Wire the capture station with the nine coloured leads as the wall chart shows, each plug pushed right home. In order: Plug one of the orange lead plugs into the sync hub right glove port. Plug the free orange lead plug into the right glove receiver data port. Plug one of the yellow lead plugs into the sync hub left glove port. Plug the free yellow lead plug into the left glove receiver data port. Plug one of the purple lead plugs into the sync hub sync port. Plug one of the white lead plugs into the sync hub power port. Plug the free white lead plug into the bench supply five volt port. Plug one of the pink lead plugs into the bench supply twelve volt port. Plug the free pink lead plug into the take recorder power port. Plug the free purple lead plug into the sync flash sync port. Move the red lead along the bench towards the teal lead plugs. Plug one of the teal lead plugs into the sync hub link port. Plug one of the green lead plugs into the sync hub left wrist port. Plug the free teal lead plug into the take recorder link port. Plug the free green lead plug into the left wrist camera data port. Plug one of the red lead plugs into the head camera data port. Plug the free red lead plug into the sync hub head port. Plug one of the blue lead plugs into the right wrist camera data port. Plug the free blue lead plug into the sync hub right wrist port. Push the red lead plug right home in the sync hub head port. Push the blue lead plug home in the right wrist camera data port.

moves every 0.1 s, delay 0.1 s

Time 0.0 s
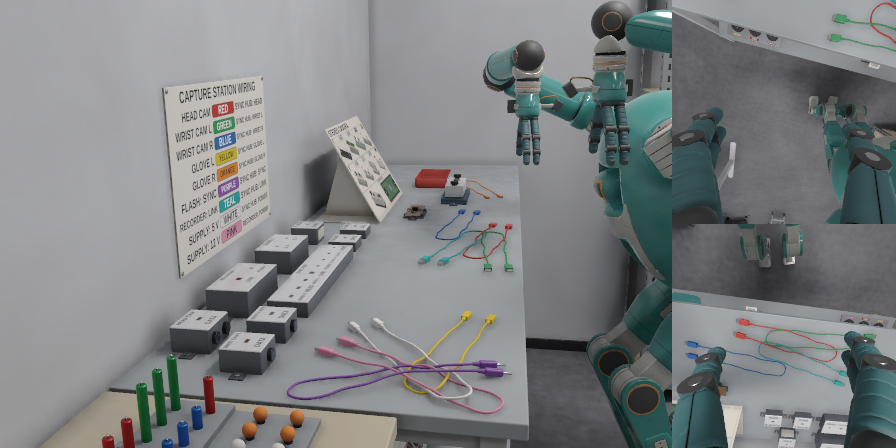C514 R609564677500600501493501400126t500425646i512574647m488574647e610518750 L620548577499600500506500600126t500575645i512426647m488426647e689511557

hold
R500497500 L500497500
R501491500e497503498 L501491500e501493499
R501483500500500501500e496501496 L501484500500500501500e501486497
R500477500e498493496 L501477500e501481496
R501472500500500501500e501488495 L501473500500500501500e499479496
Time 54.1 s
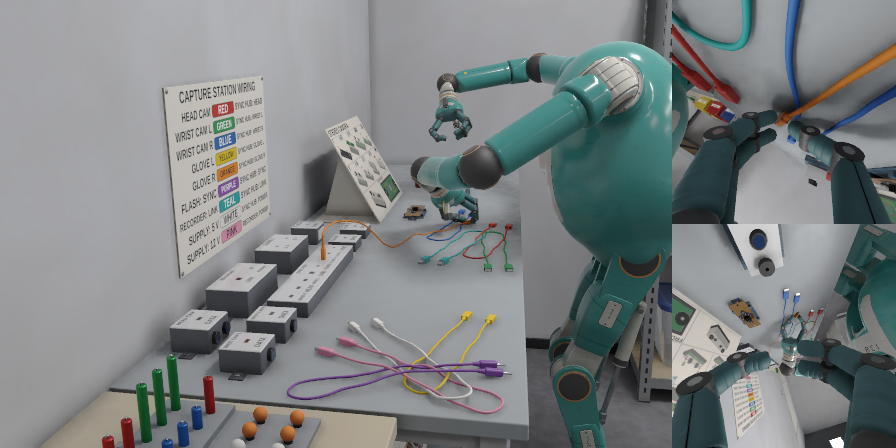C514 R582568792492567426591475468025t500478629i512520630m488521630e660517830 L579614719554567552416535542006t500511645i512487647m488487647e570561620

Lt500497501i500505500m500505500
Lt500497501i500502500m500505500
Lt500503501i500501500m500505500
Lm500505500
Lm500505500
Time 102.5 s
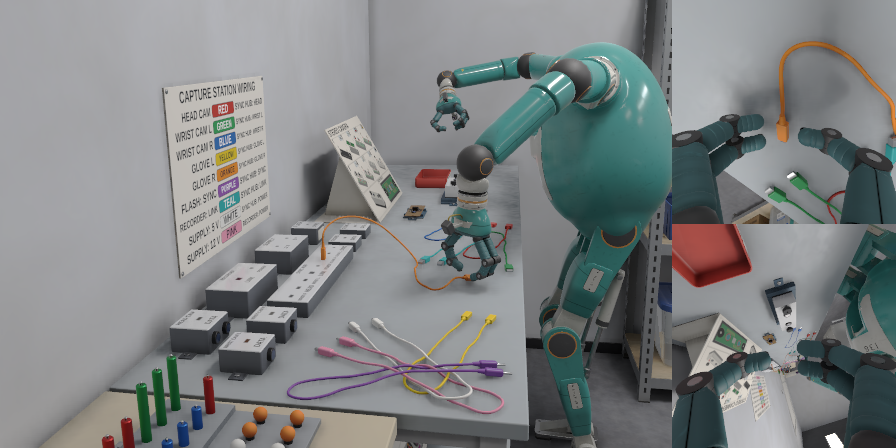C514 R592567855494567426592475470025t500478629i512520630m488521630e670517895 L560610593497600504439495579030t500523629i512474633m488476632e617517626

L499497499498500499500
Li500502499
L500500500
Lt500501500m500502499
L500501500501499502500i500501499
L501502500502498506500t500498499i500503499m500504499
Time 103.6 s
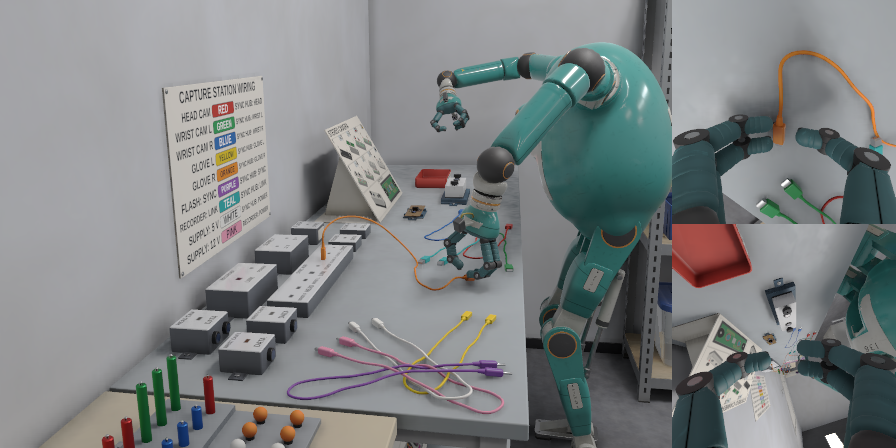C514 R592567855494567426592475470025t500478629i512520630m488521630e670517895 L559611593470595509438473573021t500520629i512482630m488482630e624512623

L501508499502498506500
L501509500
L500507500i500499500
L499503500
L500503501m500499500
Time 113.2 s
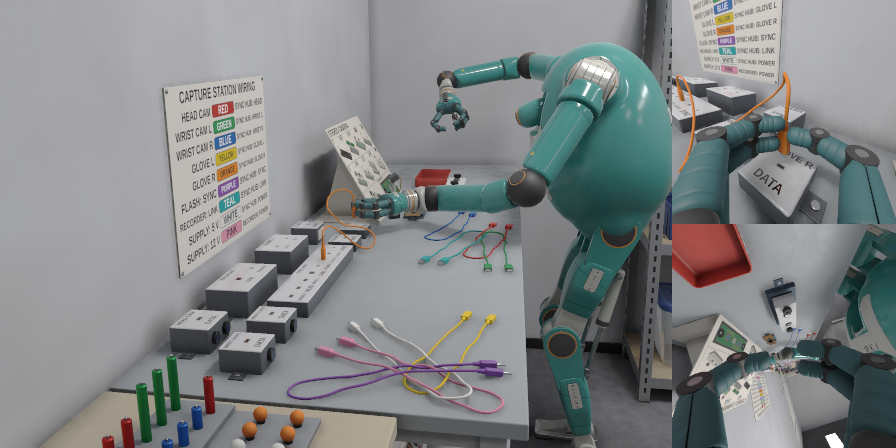C514 R592568855494567426592475470025t500478629i512520630m488521630e670517895 L504600696407503463463501593003t500512630i512493632m488489632e608582665

L500507499501501497500e496495496
L500507500e496496498
L500506500e496496499
L500504500e496496499
L500503500e496496499
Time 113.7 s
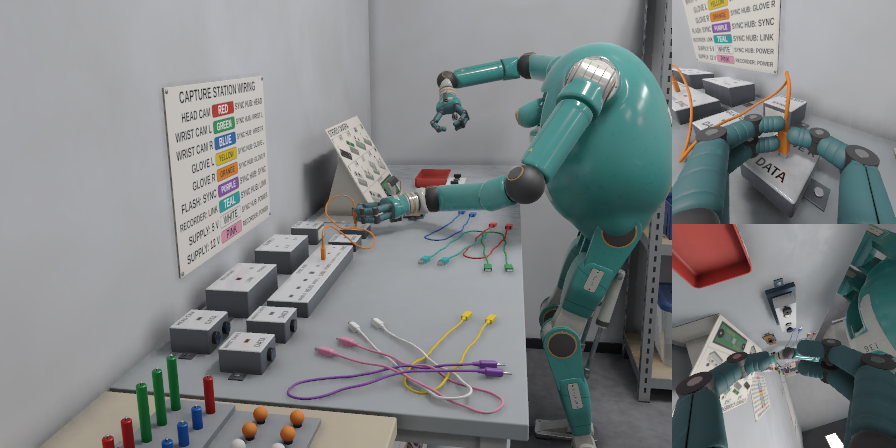C514 R592567855494567426592475470025t500478629i512520630m488521630e670517895 L504604696407507464464501593003t500512630i512493632m488489632e605579664

L500503500
Lt500482487i500517489m500516490
Lt500480485i500518487m500518488
Lt500478483i500520486m500519487
hold
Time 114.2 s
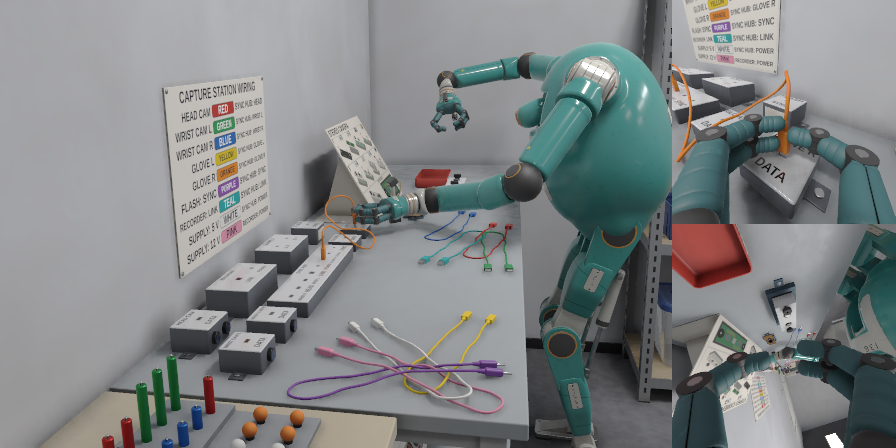C514 R592568855494567426592475470025t500478629i512520630m488521630e670517895 L504604696407506464464501593003t500512630i512493632m488489632e605579664

hold
hold
L502503500
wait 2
L502504499
L502505499
L502507500
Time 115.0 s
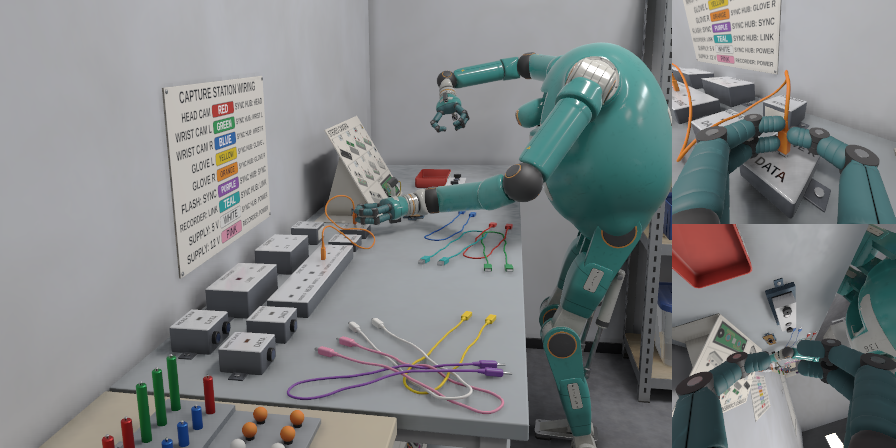C514 R592568855494567426592475470025t500478629i512520630m488521630e670517895 L504604696407506464464501593003t500512630i512493632m488489632e605579664

L502510500
L502512500
L502514500
L502515500
L502516500
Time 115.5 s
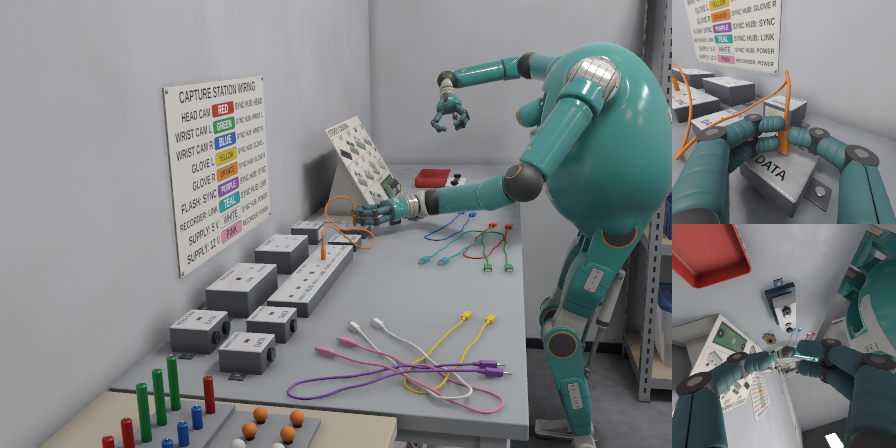C514 R593568855494567426592475470025t500478629i512520630m488521630e670517895 L504605696407505464464500593003t500511630i512493632m488489632e605579665

hold
hold
R500500499501497501500t500501500i500499500m500499500 L500506500t500481485i500517487m500517488
R502501499503492502500t500505498i500496499m500496499 L500500500t500491493i500506493m500507494
R505502498505486502500t500502499i500499499m500499499 L499499500t500505498i500492498m500495498
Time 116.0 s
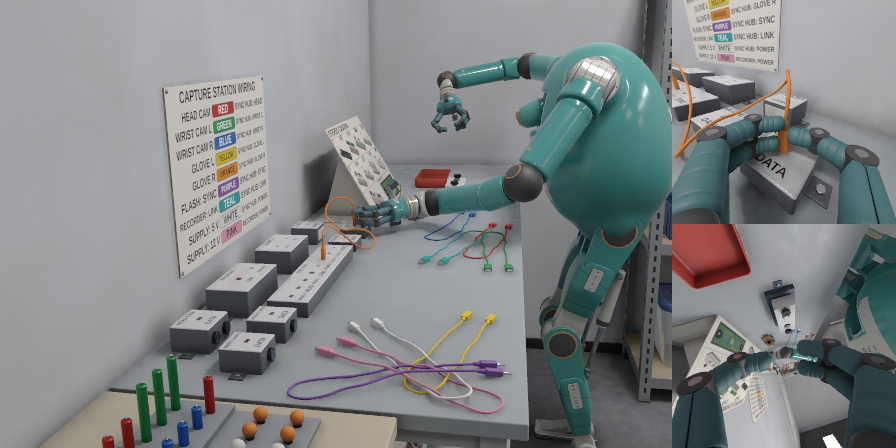C514 R593568855497568427594477474023t500480629i512519630m488520630e669518895 L504605696407507464464501593004t500512630i512493632m488489632e605579664

R509504497506481503500t500505497i500496498m500496498 Lt500510500i500487499m500491499
R512507497507477504500t500499501i500501501m500500501 L500498500t500511501i500486500m500490500
R513508496508474505500 L501498500i500491500m500493500
R513508496508474505500t500497502 L503500501t500502500i500497500m500497500
R513508496509474505500 L505500502
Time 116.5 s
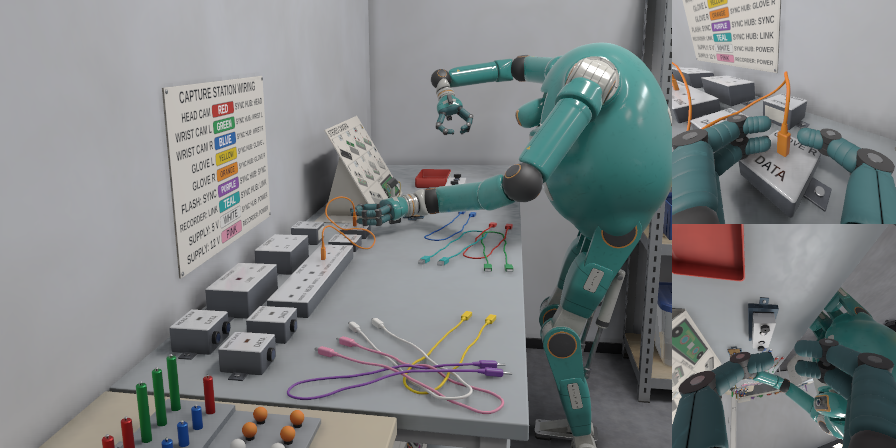C514 R600572854520578441598486515021t500481629i512519631m488519631e663519894 L504604696407507464464501593026t500522630i512479630m488479630e605579664

R514508496509474504500 L509496503e499495495
R514509496508474504500 L514492504e495490491
R514509496508474505500 L517485505500500499500e492485489
R514509496508474505500 L519481505501500498500e490480488
R514507496507475506500 L518476505505499495500e487475488
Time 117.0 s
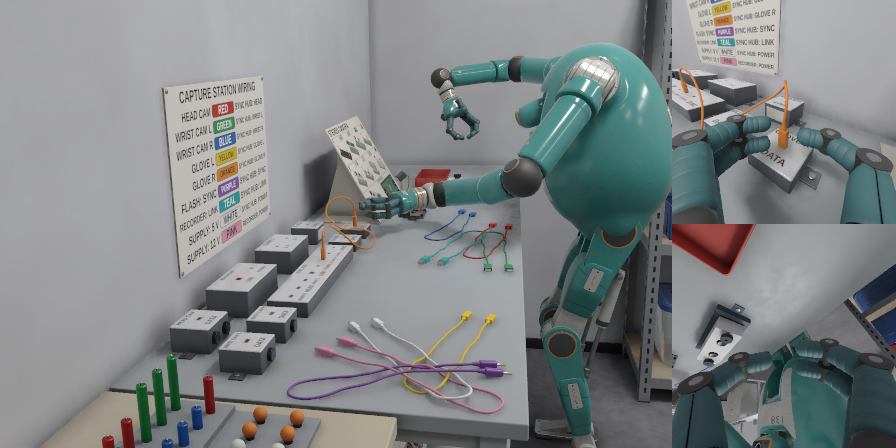C514 R608576852535588468580489559022t500480629i512519631m488519631e659519893 L512598699407508464464501593025t500522629i512479630m488479630e602572659

R514509496505475507500 L518479504508498490500e486473489
R515509496502474508500 L517483502512496485500e485472490
R515508496500474509500 L516486501515495482500e485469491
R516508496500475509500 L515488501516496480500e486468491
R515508497500475509500 L515488501516496479500e489466490
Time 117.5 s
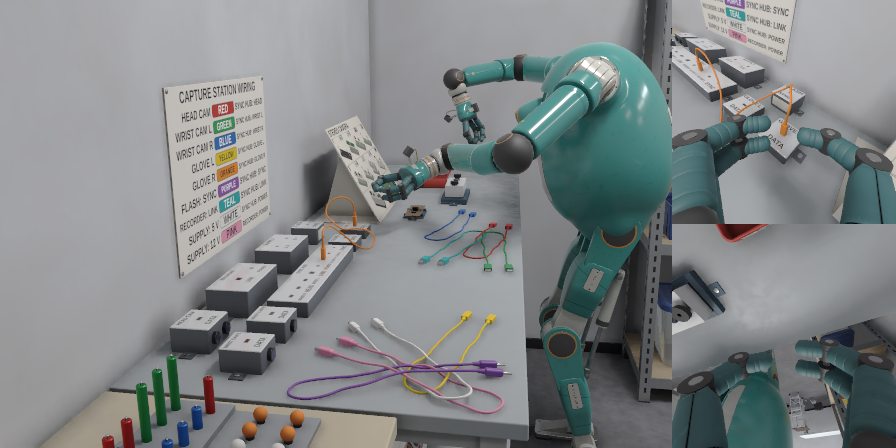C514 R617581851529595490539497592022t500480629i512519631m488519631e664518894 L522588701418545465455487588025t500522629i512479630m488479630e595556652

R515509497499474509500 L515489500516495479500e491465491
R515508497499474509500 L514488500516495479500e493463490
R516509497500475509500 L515490500516495479500e497467489
R515508497500475510500 L515490500516495479500e501475489
R514507497499474509500 L515489500517495480500
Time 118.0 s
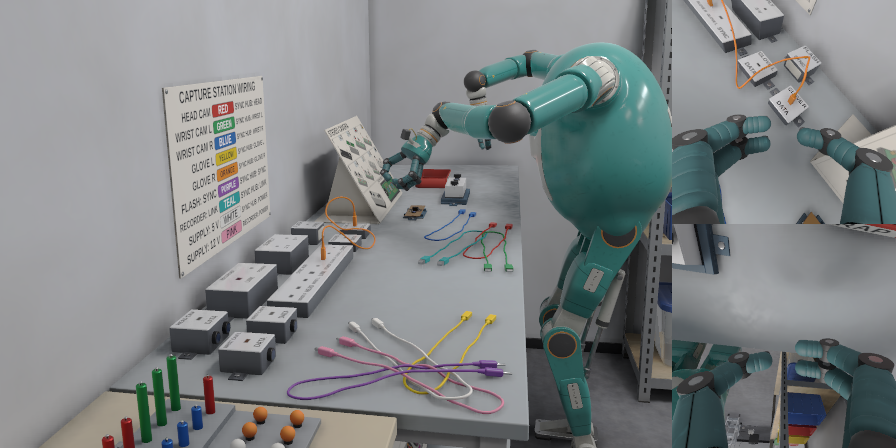C514 R625586850514599500490501600022t500480629i512519631m488519631e674514895 L531582701444580479440478577025t500522629i512479630m488479630e592538646

R514507497498474508500 L514490499517494480500
R510505498497476508500 L513490499516492480500
R506503500497479507500 L513491500516491480500
R503502500498485505500 L513491500516490480500
R501501500498490503500 L513491499515490480500
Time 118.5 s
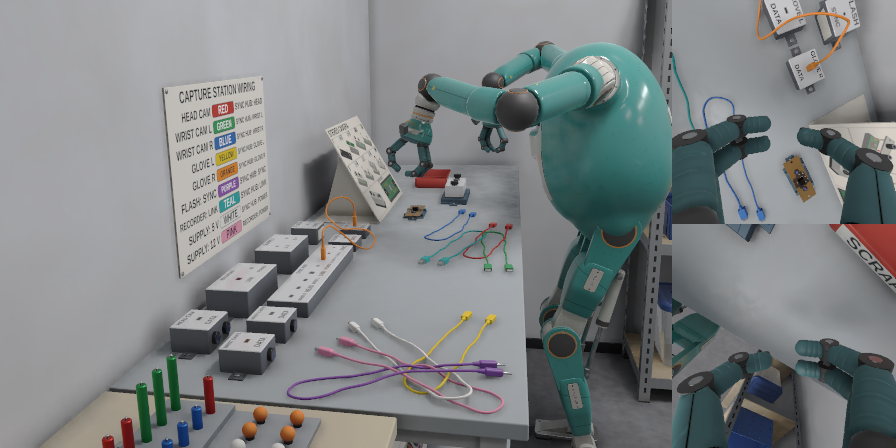C514 R629588849502600498454502589022t500480629i512519631m488519631e684507894 L539577702478597503421480558025t500522629i512479630m488479630e595533642

L513491499515490481500
L513491499515490481500
L512492499516490481500
L512492499516489481500
L513492499515489481500
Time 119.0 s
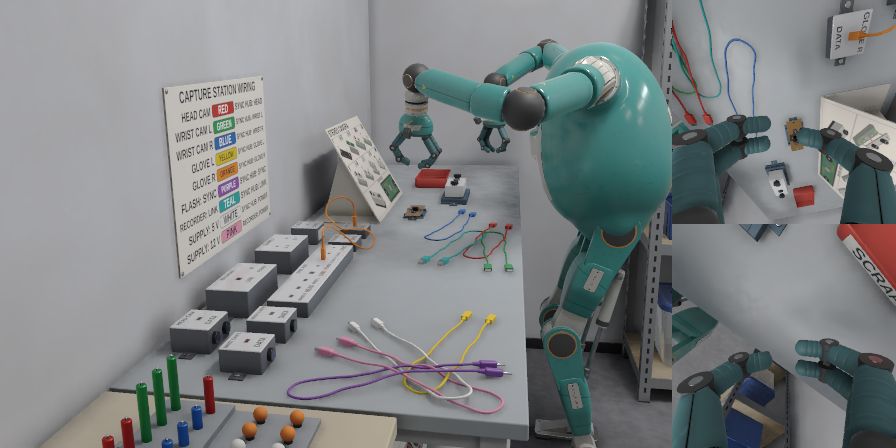C514 R629588849501600497451503587022t500480629i512519631m488519631e685506894 L547572703507594533407495536025t500522629i512479630m488479630e598533639

L513492499515490481500
L513493499515490481500e508513495
L513494499515490481500e509516495
L510495499514491483500
L507496499513492485500
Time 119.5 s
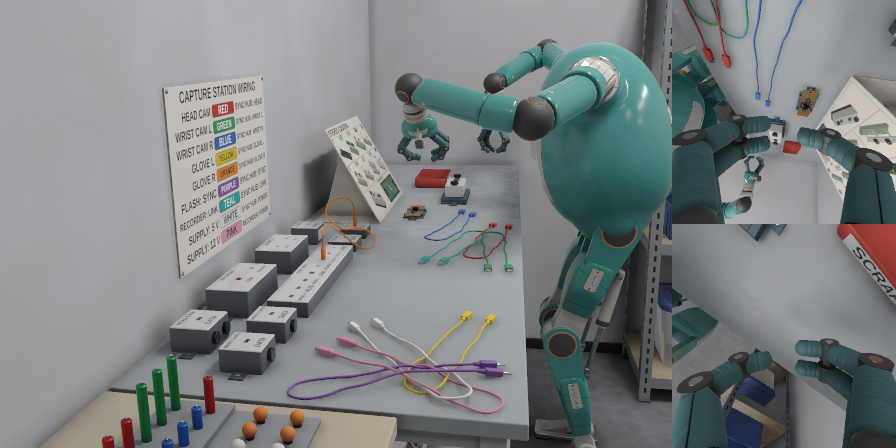C514 R629588849501600497452503587022t500480629i512519631m488519631e685506894 L553568703526574561404518519025t500522629i512479630m488479630e603539637

L504498500509494489500
L501500500505496493500
hold
L500501500501500499500
hold
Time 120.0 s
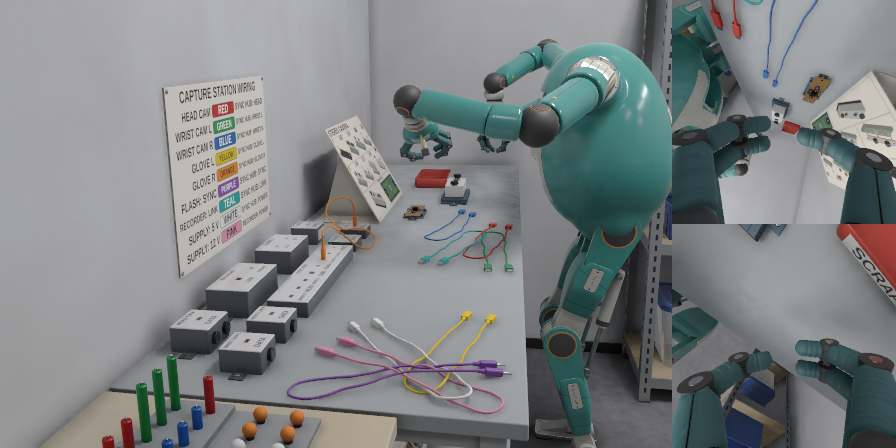C514 R629588849501600497452503587022t500480629i512519631m488519631e685506894 L554567704529567568405525516025t500522629i512479630m488479630e604542636

hold
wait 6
L501500500 B500502500
B499504500
B499506500
L500501499 B499507500
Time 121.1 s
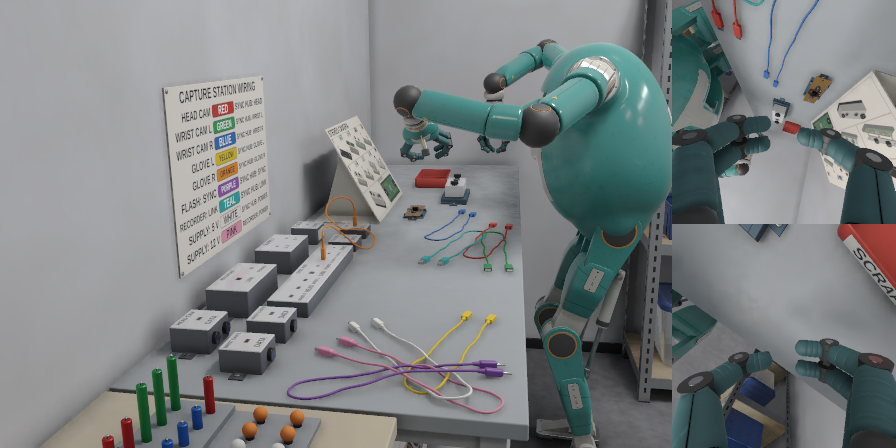C514 R629588848501600497452503587022t500480629i512519631m488519631e685506892 L554567702529567568405525516025t500522629i512479630m488479630e604542634

B499509500
B498511500
B498513500
R500499499 B498515500
B497516500
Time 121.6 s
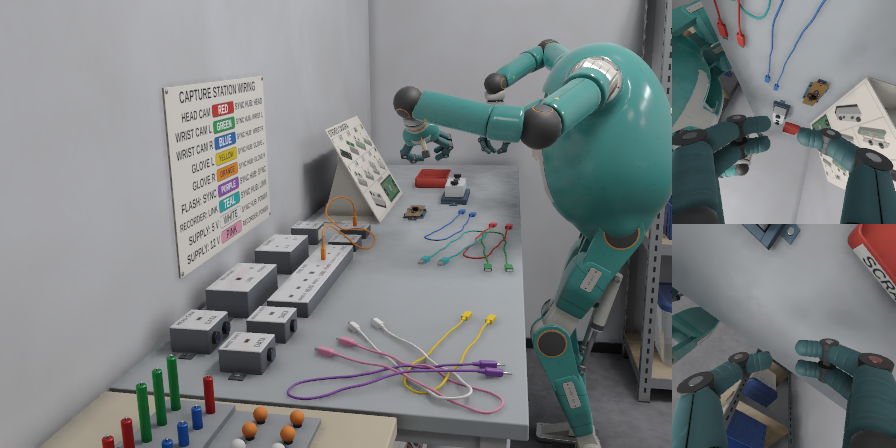C514 R629588842501600497452503587022t500480629i512519631m488519631e684506886 L554568697529567568405525516025t500522629i512479630m488479630e604542628

B497518500
B497520501
B497522501
B497523500
B496524500
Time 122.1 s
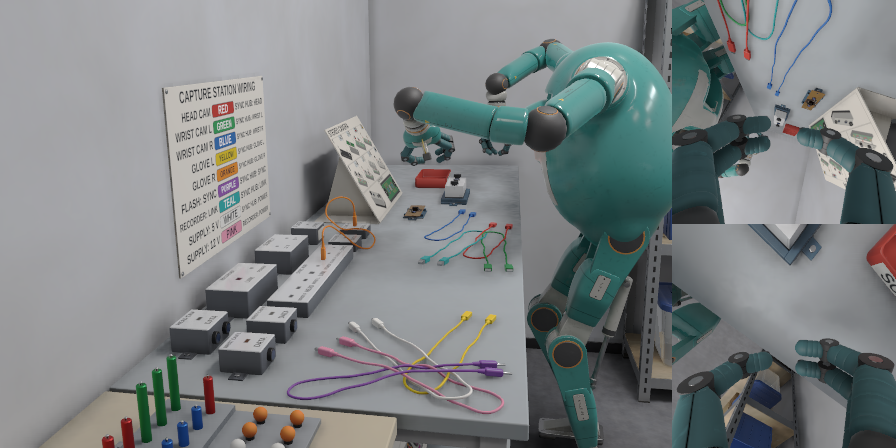C514 R627588830501600497452503587022t500480629i512519631m488519631e683506875 L553568684529567568405525516025t500522629i512479630m488479630e603542616

B496526500
B496527500
B496528500
B495530501
B495532501
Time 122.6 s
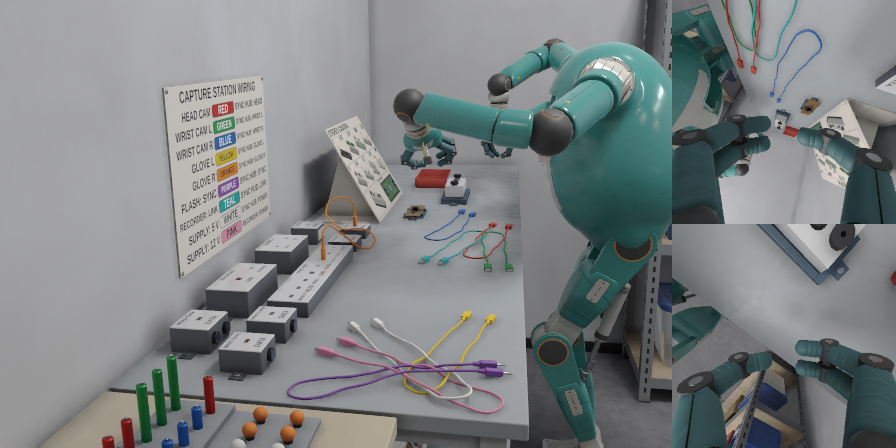C514 R626588816501600497451503587022t500480629i512519631m488519631e681506859 L551568670529567568405525516025t500522629i512479630m488479630e602542601

B495533500
B495533500
B495534500
L500500501 B495535500
B495536500
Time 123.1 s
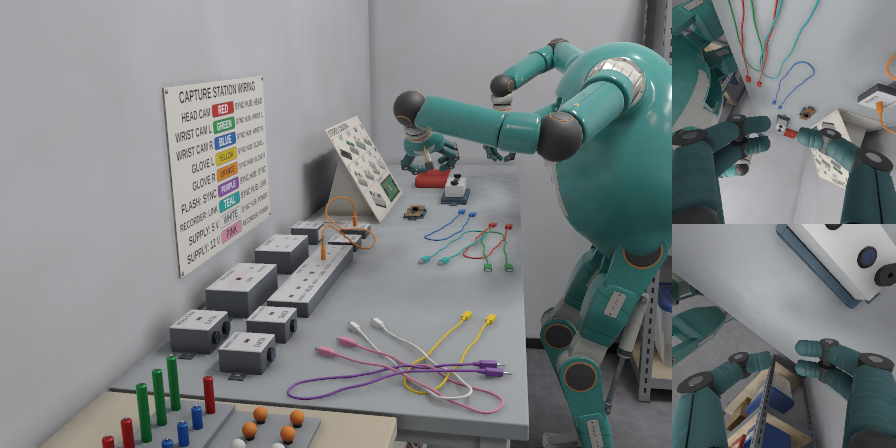C514 R624588797501600497451503587022t500480629i512519631m488519631e679506840 L550568652529567568405525516025t500522629i512479630m488479630e600542582

B494537501
B494538501
B494538500
B494539500
B494539501
